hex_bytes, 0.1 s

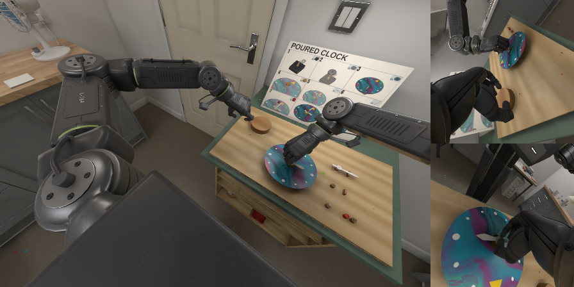R 270 447 249, 0 100 0, -89 0 -46, 0, tips 15 30 89, 16 47 91, 5 36 61, -8 34 54, -18 33 49. L 96 383 400, 19 95 26, -89 6 45, 18, tips 14 -18 90, 14 -61 91, 5 -37 62, -8 -34 55, -18 -33 50. Base. Camera 503, 0 80 59, 100 0 0

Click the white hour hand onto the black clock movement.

7FF7FF81A800800800FFF800800800800800800800800800800800800800800800800800800800800800C6E800800800800800800800800800800800800800800800800800800
